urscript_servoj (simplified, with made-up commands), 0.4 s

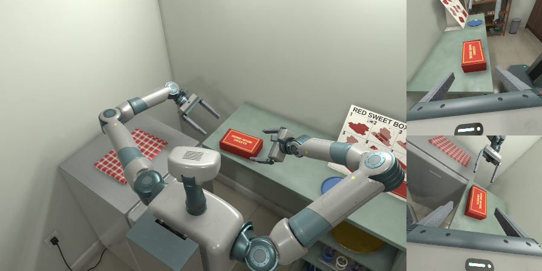R joints 127 31 -127 122 -61 8 -39, 547 47 157, 19 79 -58, 91 8 41, 128. L joints 98 70 -102 87 148 -69 99, 600 352 94, 8 -83 -56, -100 -9 0, 124. Torso joints 630. Base. Camera -424 -481 1316, 54 47 -70, 58 -81 -9
right: servoj([2.2152, 0.5495, -2.2210, 2.1274, -1.0716, 0.1337, -0.6829])
right: rq_move(1)
left: servoj([1.7070, 1.2231, -1.7733, 1.5242, 2.5857, -1.2076, 1.7245])
left: rq_move(7)
set_torso([0.630])
set_base([0.000, 0.000, 0.0000])

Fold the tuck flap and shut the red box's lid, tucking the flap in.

right: servoj([2.2131, 0.5564, -2.2143, 2.1282, -1.0693, 0.1419, -0.6860])
right: rq_move(0)
left: servoj([1.7094, 1.2235, -1.7719, 1.5219, 2.5856, -1.2139, 1.7266])
